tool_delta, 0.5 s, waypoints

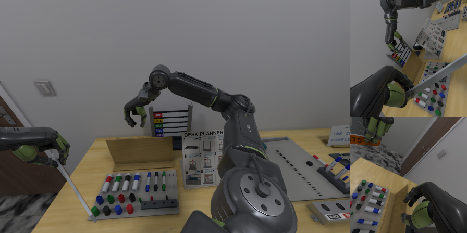R -155 301 425, -1 100 0, -98 -1 21, 23, tips 15 28 125, 24 66 125, 6 65 126, -10 40 66, -22 39 59. L -327 292 229, 8 100 4, -60 8 -80, 0, tips 15 -41 124, 24 -54 125, 7 -54 125, -10 -43 56, -22 -42 51. Base. Head -53 32. Camera 675, 0 53 85, 100 0 0

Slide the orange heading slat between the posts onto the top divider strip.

R645511477500501431500t500499499i500501499m500500500r500500500l501500500 L500501500t509454468i493530481m497526483r500500500l500500500 B500500500 E500500
